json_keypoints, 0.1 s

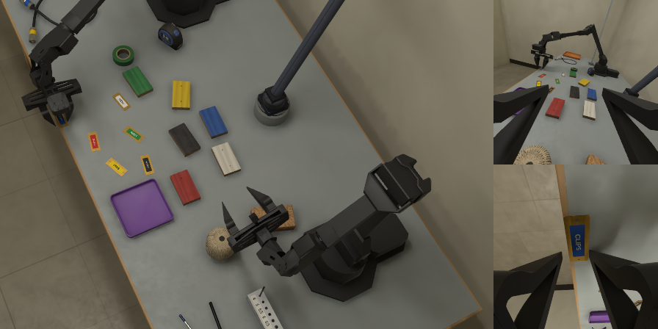R 551 -203 15, 0 34 -94, -100 0 0, 33. L 277 281 209, 6 -98 -16, -98 -9 16, 66. Camera 692 787 1603, -30 -36 -88, -88 46 11
{"right": {"points": [550.5, -243.5, 127.6, 577.4, -203.0, 14.7, 524.2, -203.0, 14.5]}, "left": {"points": [269.2, 399.6, 228.4, 234.6, 277.6, 215.8, 319.1, 285.4, 201.6]}}

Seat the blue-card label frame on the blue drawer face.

{"right": {"points": [553.7, -243.2, 127.2, 580.2, -203.0, 13.5, 522.1, -202.9, 14.8]}, "left": {"points": [269.1, 399.7, 228.2, 234.5, 277.6, 215.6, 319.0, 285.4, 201.5]}}
